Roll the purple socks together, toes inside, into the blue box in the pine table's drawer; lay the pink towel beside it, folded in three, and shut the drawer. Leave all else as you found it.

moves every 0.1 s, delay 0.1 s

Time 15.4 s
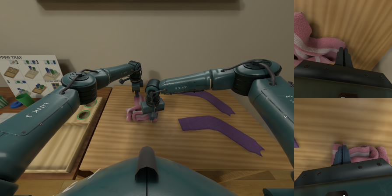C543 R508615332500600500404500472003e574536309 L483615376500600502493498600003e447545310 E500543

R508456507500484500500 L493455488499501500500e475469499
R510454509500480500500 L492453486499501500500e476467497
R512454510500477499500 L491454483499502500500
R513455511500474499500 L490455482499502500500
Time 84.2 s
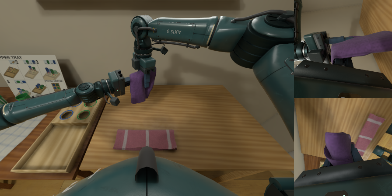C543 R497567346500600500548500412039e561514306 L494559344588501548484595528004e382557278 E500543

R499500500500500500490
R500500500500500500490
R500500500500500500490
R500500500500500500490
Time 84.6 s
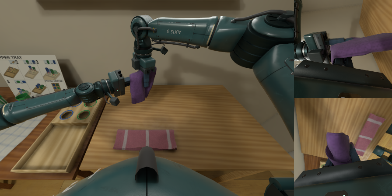C543 R497567346500600500548501412035e561514306 L494559344588501547485595527004e381557278 E500543

hold
R500500500499500499500
hold
hold
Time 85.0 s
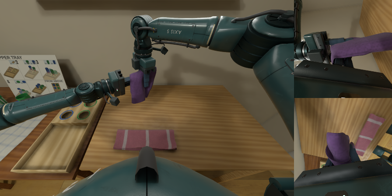C543 R497567346500600500548500412035e561514306 L494559344588501547485595527004e381557278 E500543

L501500500500500500500
hold
hold
hold
L500500500500500500510
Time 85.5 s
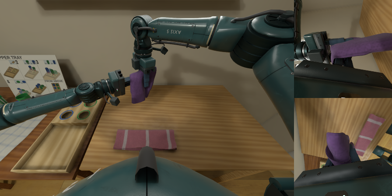C543 R497567346500600500548500412035e561514306 L494559344588501548485595527004e382557278 E500543

L500500500500500500504
L501500500500500500505
L501500500
hold
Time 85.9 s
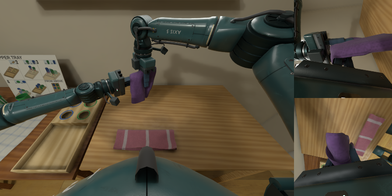C543 R497567346500600500548500412034e561514306 L494559344588501548485595526007e382557278 E500543

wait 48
R503500502
R508500505
R517500509
R524500513500500500490
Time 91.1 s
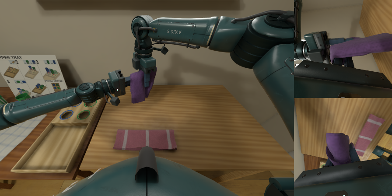C543 R499567347500600500548500412030e563514306 L494559345588501548485595526010e382557279 E500543

R526501515500500500490
R525500515500500500490
R525500514500500500491
R524500513500500500493
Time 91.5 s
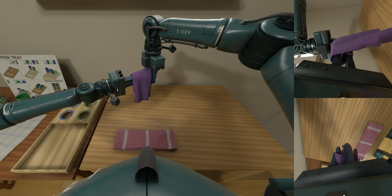C543 R508567352500600500548500412015e567515306 L494559344588501548485595527012e382557278 E500543

R521500511500501500495
R514500508
R508500504
hold
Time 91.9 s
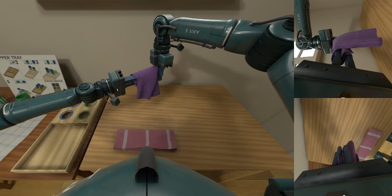C543 R517567356500600500547500412007e572516306 L494559344588501548485595527012e382557278 E500543

hold
hold
hold
hold
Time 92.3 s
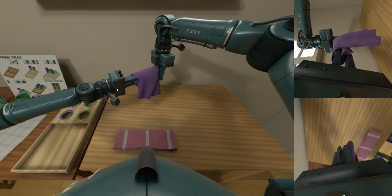C543 R517567356500600500547500412007e572516306 L494559344588501548485595527012e382557278 E500543

hold
hold
hold
hold
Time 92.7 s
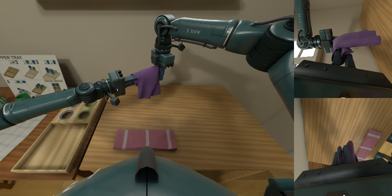C543 R517567356500600500547500412007e572516306 L494559344588501548485595527012e382557278 E500543

hold
hold
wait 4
L500500500500500500495
hold
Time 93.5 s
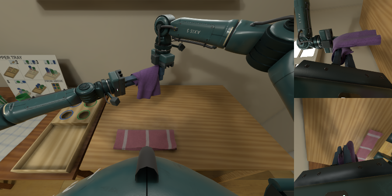C543 R517567356500600500547500412007e572516306 L494559344588501548485595527012e382557278 E500543

hold
hold
hold
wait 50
R497500499
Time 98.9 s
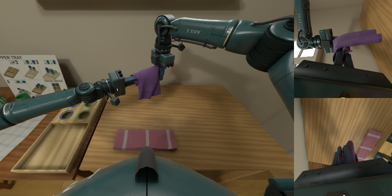C543 R517567356500600500547500412007e572516306 L494559344588501548485595527006e382557278 E500543

R494500497
R490500495
R487500493
R486500493
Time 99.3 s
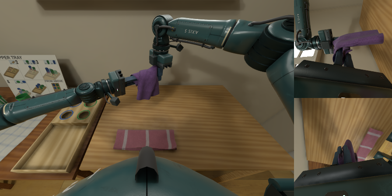C543 R513567355500600500547500412007e570516306 L494559344588501548485595527006e382557278 E500543

R488500493
R492500495
hold
R499499500
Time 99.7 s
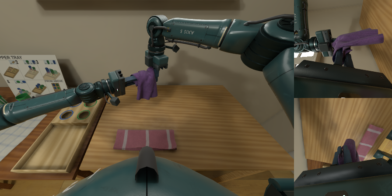C543 R510567353500600500547500412007e568516306 L494559344588501548485595527006e382557278 E500543

L500500500
hold
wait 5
R500500500500500500508
hold
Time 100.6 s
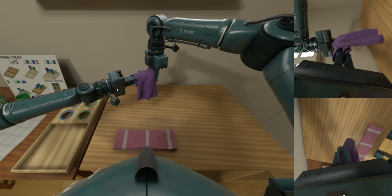C543 R510567353500600500547500412007e568516306 L494559344588501548485595527006e382557278 E500543

hold
hold
hold
hold
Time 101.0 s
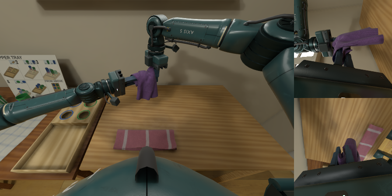C543 R510567353500600500547500412015e568516306 L494559344588501548485595527006e382557278 E500543

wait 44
R500500499500500500519
hold
R501500499500500500535
R501500499
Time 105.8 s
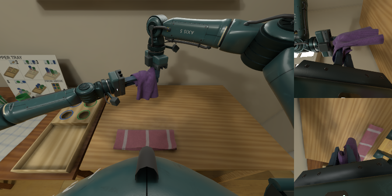C543 R510567352500600500547500412026e568516306 L494559344588501548485595527006e382557278 E500543

hold
hold
hold
hold
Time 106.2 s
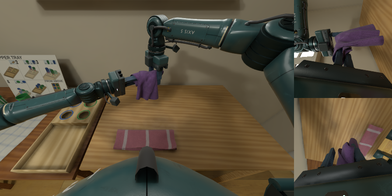C543 R510567352500600500547500412052e569516306 L494559344588501548485595527006e382557278 E500543

R500500500500500500506
hold
R500500499
hold
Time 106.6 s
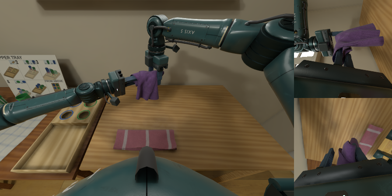C543 R510567352500600500547500412058e569516306 L494559344588501548485595527006e382557278 E500543

R498500499500500500509
R494501497
R489502494500500500512
R486503491
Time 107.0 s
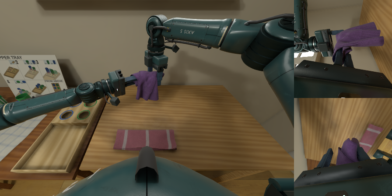C543 R509567352500600500547500412067e568515306 L494559344588501548485595527006e382557278 E500543

R485503491500500500508
R487503492e492496500
R491502494
R496500497
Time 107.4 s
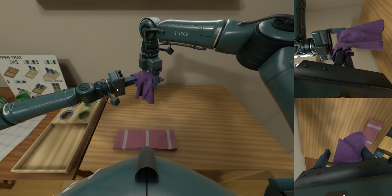C543 R503568348500600500547500412084e565515306 L494559344588501548485595527006e382557278 E500543

hold
R499500500500500500460
R500500500500500500460
R500500500500500500460
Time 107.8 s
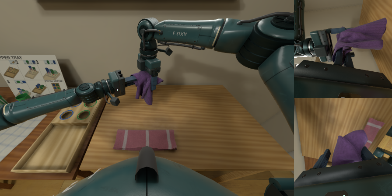C543 R502569347500600500547500412080e565515306 L494560344588501548485595527006e382557278 E500543

R500500500500500500465
hold
hold
hold
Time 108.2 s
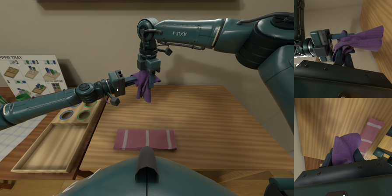C543 R502569347500600500547500412044e565515306 L494560344588501548485595527006e382557278 E500543

L500500500500500500494
R500500500500500500490
R500500500500500500490
R500500500500500500490
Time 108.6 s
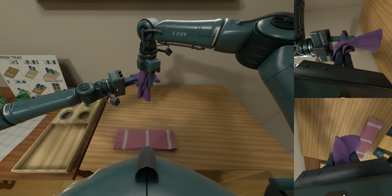C543 R502569347500600500547500412028e565515306 L494560344588501548485595527004e382557278 E500543

R500500500500500500490
R500500500500500500490
R500500500500500500490
R500500500500500500490
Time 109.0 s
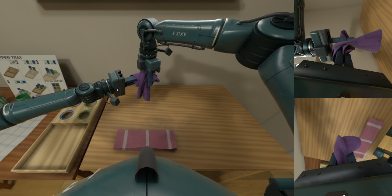C543 R502569347500600500547500412021e565515306 L494560344588501548485595527004e382557278 E500543

R500500500500500500490
R500500500500500500490
R500500500500500500491
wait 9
R499500501500500500513
hold
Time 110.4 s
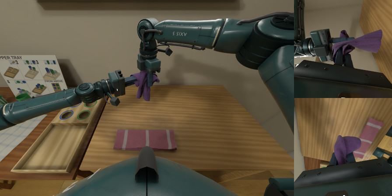C543 R502569347500600500547500412019e565515306 L494560344588501548485595527004e382557278 E500543

hold
hold
R500500499500500500518
hold
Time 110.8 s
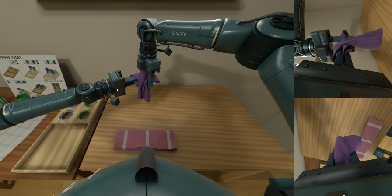C543 R502569348500600500547500412032e564515306 L494560344588501548485595527004e382557278 E500543

hold
hold
R500500500500500500506
hold
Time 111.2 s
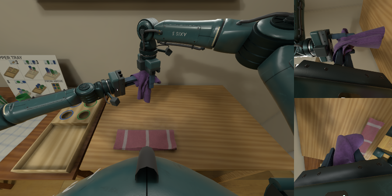C543 R502569347500600500547500412050e564515306 L494560344588501548485595527004e382557278 E500543

hold
hold
R500497500500500500515
R500491500
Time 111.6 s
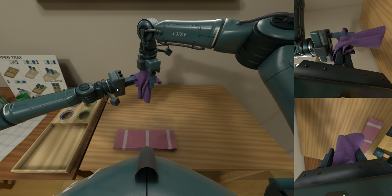C543 R502569347500600500547500412056e564515306 L494560344588501548485595527004e382557278 E500543

R500482500500500500528
R499473500
R496464500500500500530
R492458498
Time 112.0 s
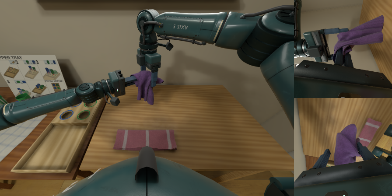C543 R502562347500600500547500412089e564512305 L494560344588501548485595527004e382557278 E500543

R490461497
R491470497
R494481499
R498492500
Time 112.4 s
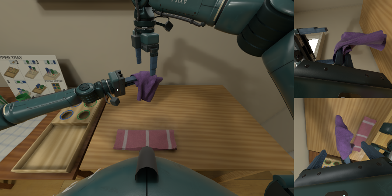C543 R498545346500600500547500412110e557505303 L494560344588501548485595527004e382557278 E500543

hold
hold
R500500500
hold
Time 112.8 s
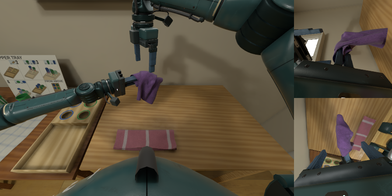C543 R498544346500600500548500412110e557505303 L494560344588501548485595527004e382557278 E500543

hold
hold
L500500500501500501500
L500500500503500502500
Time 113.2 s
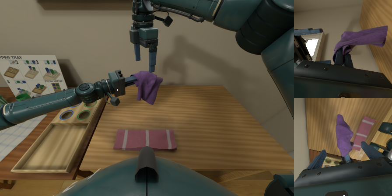C543 R498544346500600500547500412110e556505303 L494560344588501548485595527004e382557278 E500543

L500500500506500503500
L500500499508500504500
L500500500510500505500
L500499500513500507500
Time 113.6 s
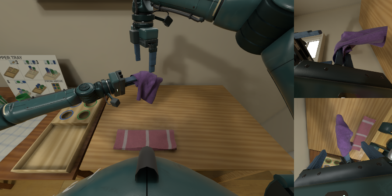C543 R498544346500600500548500412110e556505303 L494560344588501548480591535004e382557278 E500543

L500500500515500508500
L500500500518500510500
L500500500521500511500
L500499500523500513500
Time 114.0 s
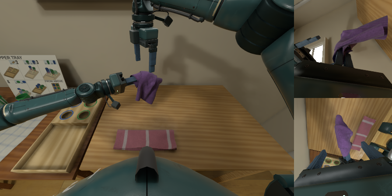C543 R498544346500600500548500412110e556505303 L494560344588501548471580552004e382557278 E500543

L500500500526500514500
L500499500528500515500
L500500500530500517500
L501499500533500518500
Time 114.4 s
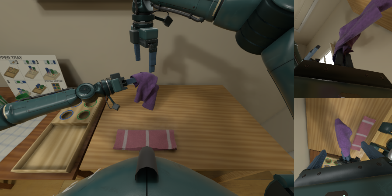C543 R498544346500600500548500412110e556505303 L494560344588500548458550576004e382557278 E500543

L500500499535501519500
L500500499536501519500
L500500500538500521500
L501500500540500522500
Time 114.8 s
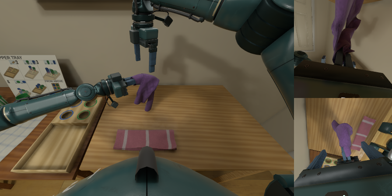C543 R498544346500600500548500412110e557505303 L494559344588500547453488588004e382557278 E500543

L500499500542500523500
L500500500544500524500
L500499500547500525500
L501499499548500526500
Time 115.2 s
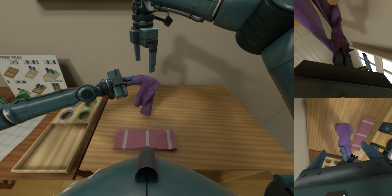C543 R498544346500600500548500412110e557505303 L494560344588501547465433566004e382557278 E500543

L500500499549500526500
L500500499550500527500
L500500500552500528500
L501500500553500529500
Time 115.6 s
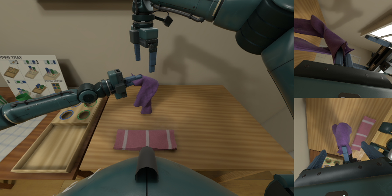C543 R498544346500600500548500412110e556505303 L494559344588500547498400503004e382557278 E500543

L501500500555500530500
L500500499556500530500
L500500499557500530500
L500500499556500530500
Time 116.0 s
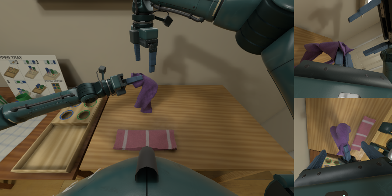C543 R498544346500600500548500412110e556505303 L494559344588500547536435433004e382557278 E500543

L501500500557500531500
L500500500558500531500
L500501500559500532500
L500501500559500532500
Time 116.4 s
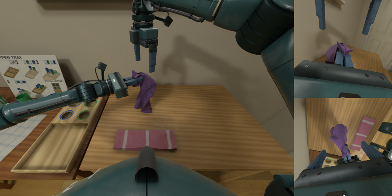C543 R498544346500600500548500412110e556505303 L494559344589500547545521414004e382557278 E500543

L500500500559500531500
L500500500559500531500
L500501500559500531500
L500500500560500532500
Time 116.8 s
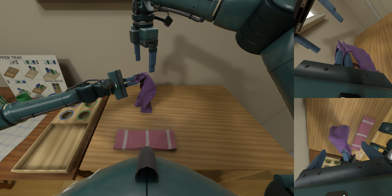C543 R498544346500600500548500412110e556505303 L494560344588501547517592466004e382557278 E500543

L500500500559500532500
L500500500558500531500
L500501500558500531500
L500501500557501530500
